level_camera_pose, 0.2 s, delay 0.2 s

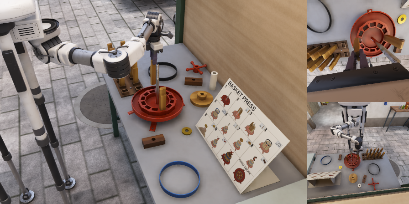R -5 796 1276, 0 100 0, 44 0 -90, 11. Base. Camera 1798, -1 64 77, 100 1 0
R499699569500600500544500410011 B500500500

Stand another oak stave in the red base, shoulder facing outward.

R506699566500600500491500400000
